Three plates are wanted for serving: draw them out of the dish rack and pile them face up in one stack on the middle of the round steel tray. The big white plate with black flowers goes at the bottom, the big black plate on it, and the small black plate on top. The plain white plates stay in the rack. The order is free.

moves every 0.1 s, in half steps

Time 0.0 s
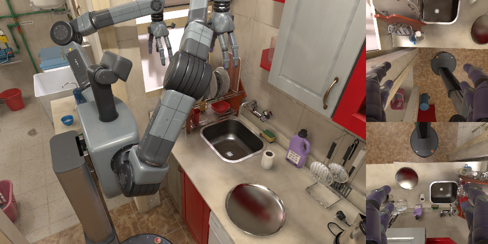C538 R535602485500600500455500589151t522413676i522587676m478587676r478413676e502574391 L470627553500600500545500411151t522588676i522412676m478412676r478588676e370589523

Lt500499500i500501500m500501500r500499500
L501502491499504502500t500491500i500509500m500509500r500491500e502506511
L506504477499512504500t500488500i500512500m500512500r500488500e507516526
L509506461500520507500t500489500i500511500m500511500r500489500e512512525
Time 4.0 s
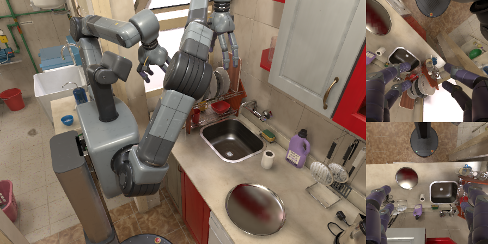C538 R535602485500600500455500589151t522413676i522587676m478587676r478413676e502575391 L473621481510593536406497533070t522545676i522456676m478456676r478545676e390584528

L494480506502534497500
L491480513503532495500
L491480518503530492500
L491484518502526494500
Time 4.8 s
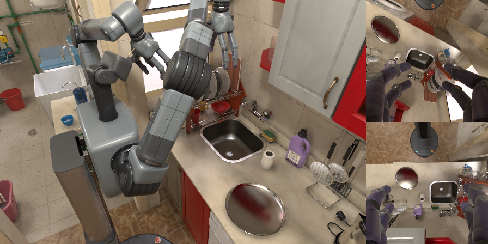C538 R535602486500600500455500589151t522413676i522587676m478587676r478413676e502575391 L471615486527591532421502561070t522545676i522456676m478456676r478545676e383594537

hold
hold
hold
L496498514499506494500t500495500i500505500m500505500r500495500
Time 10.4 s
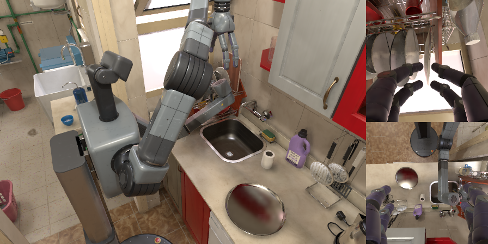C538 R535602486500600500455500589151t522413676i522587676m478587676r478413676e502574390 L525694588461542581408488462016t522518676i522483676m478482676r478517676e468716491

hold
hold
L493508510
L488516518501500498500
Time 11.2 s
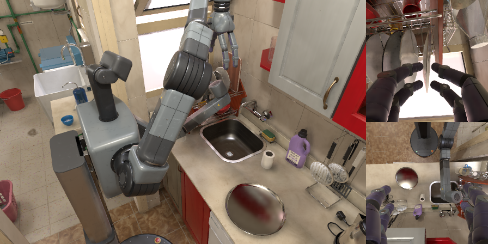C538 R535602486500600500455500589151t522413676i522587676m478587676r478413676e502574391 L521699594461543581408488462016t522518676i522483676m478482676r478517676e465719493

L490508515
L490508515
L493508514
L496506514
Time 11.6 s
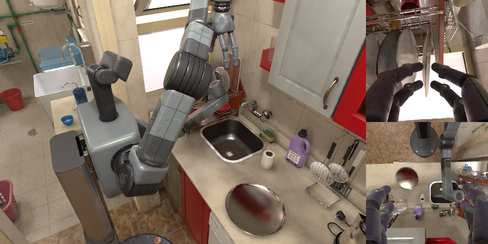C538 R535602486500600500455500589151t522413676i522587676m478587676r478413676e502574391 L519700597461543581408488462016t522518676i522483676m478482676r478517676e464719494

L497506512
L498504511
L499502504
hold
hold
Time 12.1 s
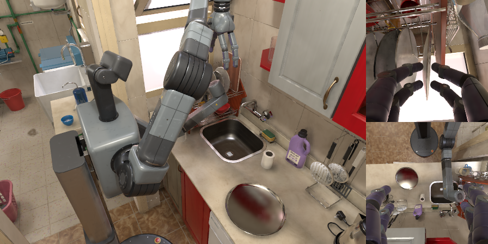C538 R535602486500600500455500589151t522413676i522587676m478587676r478413676e502574391 L519701599461543581408488462016t522518676i522483676m478482676r478517676e463719495

hold
Lt500495500i500504500m500504500r500496500
Lt500494500i500505500m500505500r500495500
Lt500494500i500505500m500505500r500495500
L500500500t500494500i500505500m500505500r500495500
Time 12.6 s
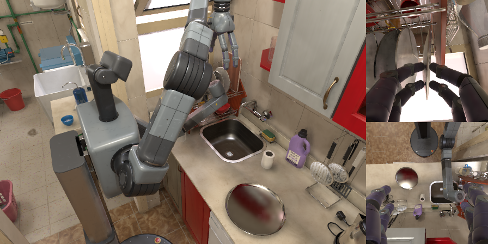C538 R535602486500600500455500589151t522413676i522587676m478587676r478413676e502574391 L519701599461543582408488462007t522512676i522487676m478487676r478513676e463719495

Lt500494500i500505500m500505500r500495500
Lt500497500i500505500m500505500r500495500
Lt500500499i500505500m500501500r500495500
Lt500490496i500512495m500512495r500489495
L499500502t500481491i500523488m500524488r500478488
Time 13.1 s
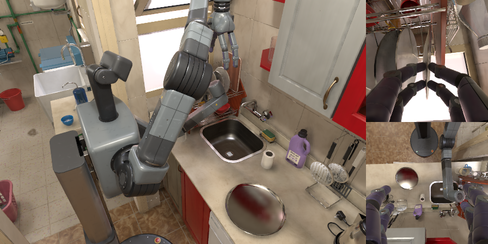C538 R535602485500600500455500589151t522413676i522587676m478587676r478413676e502574391 L519701599461543582408488462000t522510677i522490677m478490676r478509677e463719495

Lt500475486i500532480m500532480r500468480
L500498500i500531481m500531481r500470481
L506490492508502503500t500477487m500531482r500470482
L513480480514502507500i500530482m500530483
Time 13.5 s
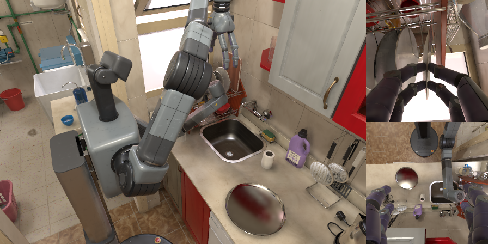C538 R535602486500600500455500589151t522413676i522587676m478587676r478413676e502574391 L519701599461541583408488463000t522508676i522492675m478491675r478508675e463720495

L519472472519502511500
L519470467524502511500
L521478458527504513500
L523490451529506514500
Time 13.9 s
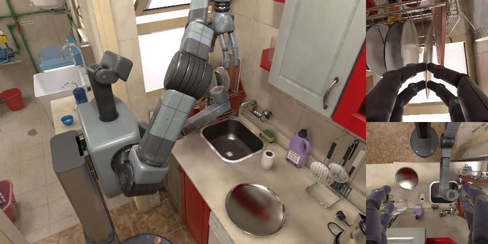C538 R536602486500600500455500589151t522413676i522587676m478587676r478413676e502574391 L523696593461528588408487463000t522507675i522491675m478491675r478508676e461722494

L526506443532506517500
L529516435537506517500
L531520429538506518500
L533520426537506517500
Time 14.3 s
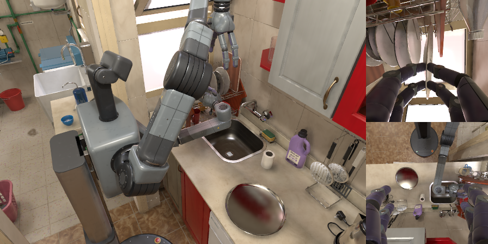C538 R535602486500600500455500589151t522413676i522587676m478587676r478413676e502574391 L530697578464499593408484464000t522507675i522491675m478491675r478508676e455726493

L537520416532504517500
L541518407529504514500
L544518402524504511500
L541518402518502509500
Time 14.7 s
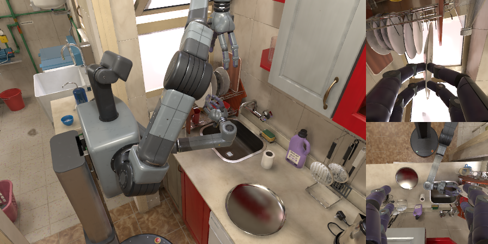C538 R535602486500600500455500589151t522413676i522587676m478587676r478413676e502574391 L539702558469477592408482464000t522507675i522491675m478491675r478508676e455727489

L537522402517506511500
L529530402516510516500
L514540406513516521500
L503544413512522525500
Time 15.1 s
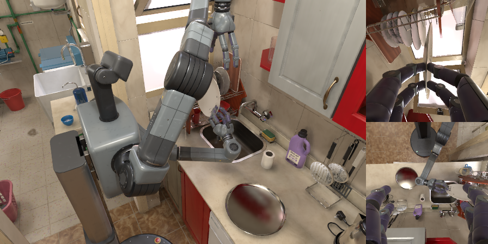C538 R536602486500600500455500589151t522413676i522587676m478587676r478413676e502574391 L547708537479466592408475470000t522507675i522491675m478491675r478508676e454728483

L493550421513524528500t500479489r500469481
L488548427513524528500
L488546432511526527500
L488542435511526527500
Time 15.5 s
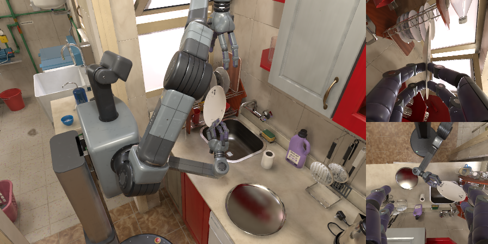C538 R535602486500600500455500589151t522413676i522587676m478587676r478413676e502574391 L546719520505459591410458486000t522507675i522491675m478491675r478508676e439735481

L487540436511524527500
L489538437511524527500
L489536440511526527500
L488534442512526525500
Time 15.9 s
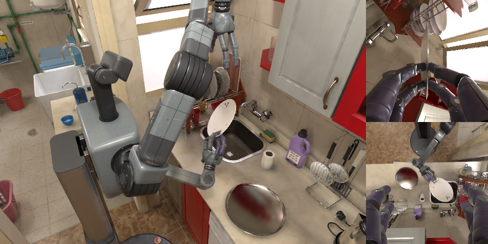C538 R536602486500600500455500589151t522413676i522587676m478587676r478413676e502574391 L545728506531458585420440500000t522508676i522491675m478491675r478509676e425738483

L489532445512526525500
L492530447512524525500
L494528448512524525500
L496526449512526525500
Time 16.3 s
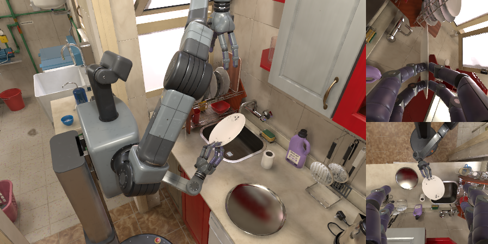C538 R535602486500600500455500589151t522413676i522587676m478587676r478413676e502574391 L544736493555462574435425510000t522508676i522491675m478491675r478509676e413739487

L494524451511526524500
L496520452511526524500
L499518454511526524500
L501518455511526524500
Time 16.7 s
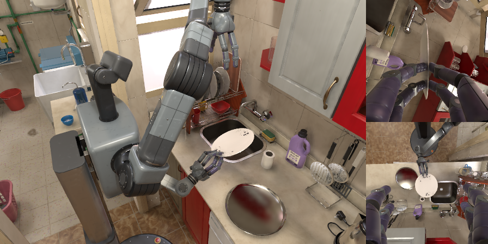C538 R535602486500600500455500589151t522413676i522587676m478587676r478413676e502574391 L544741482576472559454413517000t522508676i522491675m478491675r478509676e403738493

L503516456511526524500i500530484r500468480
L506514456511526524500
L510514456511526524500
L511512455509526523500
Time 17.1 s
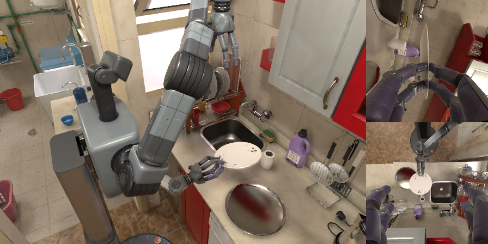C538 R535602486500600500455500589151t522413676i522587676m478587676r478413676e502574391 L546746471590486541477404518000t522509676i522491675m478491675r478509676e397736498

L513510456509524523500
L516508458508524524500
L521508458508526524500
L523508458509526523500t500477488r500467479
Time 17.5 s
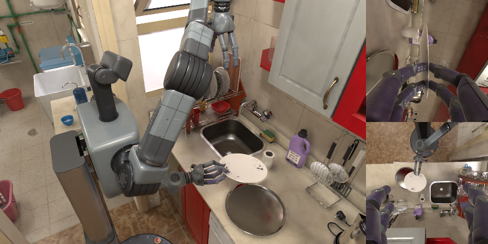C538 R535602486500600500455500589151t522413676i522587676m478587676r478413676e502574391 L550749461597504522501401515000t522509676i522491675m478491675r478509676e395735500

L523508458509526523500
L526506457508526524500
L531504458508524524500
L534502456509524523500
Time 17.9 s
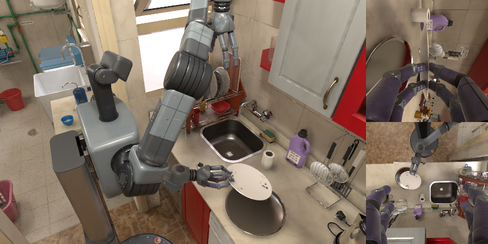C538 R535602486500600500455500589151t522413676i522587676m478587676r478413676e502574391 L556752451597523504523403507000t522509676i522491675m478491675r478509676e398736497

L534502456509524523500
L535504458507524522500
L528504466505520518500
L518502476504514512500
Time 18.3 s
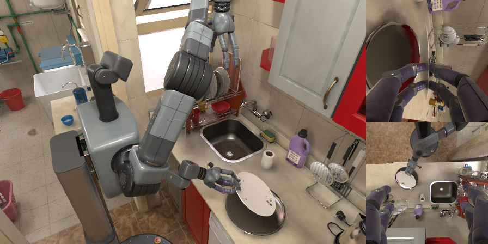C538 R536602486500600500455500589151t522413676i522587676m478587676r478413676e502574391 L564755441591540489540408496000t522509676i522491675m478491675r478509676e412735503

L508498488
L501496496500502500500
hold
hold
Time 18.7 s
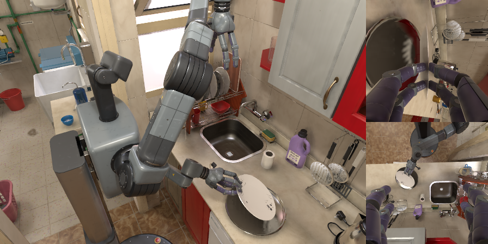C538 R535602485500600500455500589151t522413676i522587676m478587676r478413676e502574391 L565755439589544487543410494000t522509676i522491675m478491675r478509676e416735505

hold
hold
L501494503499500494500
hold
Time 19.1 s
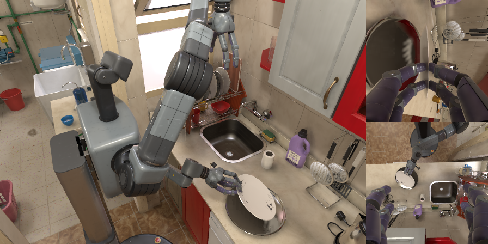C538 R536602486500600500455500589151t522413676i522587676m478587676r478413676e502574391 L565755440589543487543410494000t522509676i522491675m478491675r478509676e416735505

Li500529484r500466478
L500496500
hold
hold
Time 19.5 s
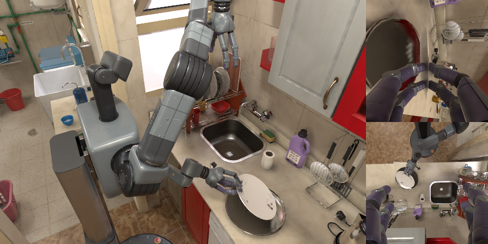C538 R535602486500600500455500589151t522413676i522587676m478587676r478413676e502574391 L565755440589543487542410494000t522509676i522491675m478491675r478509676e416735505

L499516502
L499534502
L499544502501500498500
L499546502502500501500
